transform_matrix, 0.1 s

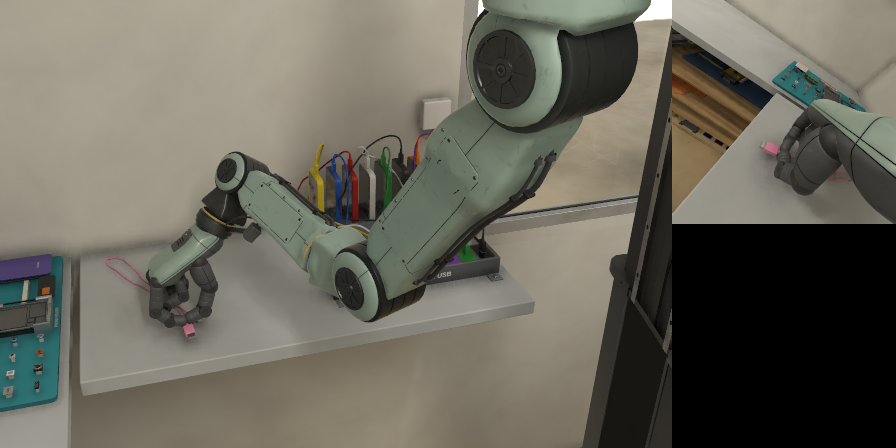R 514 -382 868, -4 11 -99, 95 30 0, 0, tips 22 47 130, 25 61 131, 8 55 73, -14 52 66. Camera 285 672 1612, -2 -88 -47, -100 2 -1
matrix: -0.295 0.955 -0.037 0.514 0.948 0.297 0.114 -0.382 0.120 -0.002 -0.993 0.868; gripper: 0.000; thumb: 0.022 0.047 0.130; index: 0.025 0.061 0.131; middle: 0.008 0.055 0.073; ring: -0.014 0.052 0.066

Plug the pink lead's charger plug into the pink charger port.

thumb: 0.024 0.063 0.120; index: 0.029 0.047 0.121; middle: 0.008 0.054 0.076; ring: -0.014 0.053 0.066
